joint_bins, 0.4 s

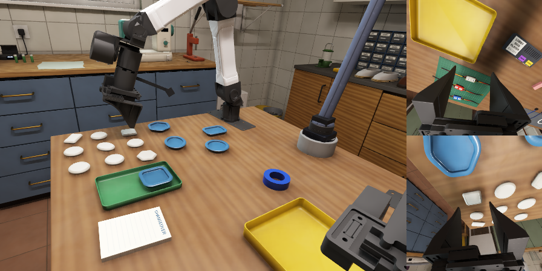R joints -10 13 108 42 91 1, 409 -360 44, 30 -6 -95, 20 98 0, 62. L joints -1 26 72 83 87 4, 398 294 121, -3 -5 -100, -9 100 -5, 75. Camera 646 284 326, -56 -70 -44, -80 60 6

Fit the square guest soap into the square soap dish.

127 128 131 124 128 127 211 128 128 128 128 128 128 255
